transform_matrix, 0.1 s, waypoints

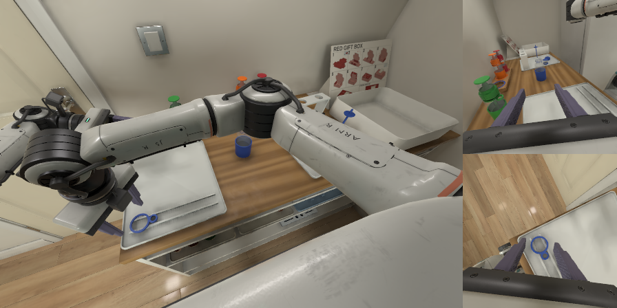R 372 177 931, 12 16 -98, 82 -57 1, 68. L 581 85 1017, -14 -94 -32, -99 15 0, 72. Base. Head -20 49. Camera 144 -27 1341, 62 -23 -75, -34 -94 0
right matrix: 0.555 0.824 0.117 0.372 0.808 -0.567 0.159 0.177 0.197 0.006 -0.980 0.931; gripper: 0.068
left matrix: -0.043 -0.989 -0.142 0.581 -0.313 0.148 -0.938 0.085 0.949 0.004 -0.316 1.017; gripper: 0.072
base: 0.000 0.000 0.000
head: -0.351 0.849

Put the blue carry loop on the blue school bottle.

right matrix: 0.560 0.820 0.118 0.372 0.804 -0.572 0.161 0.177 0.199 0.005 -0.980 0.894
head: -0.349 0.846
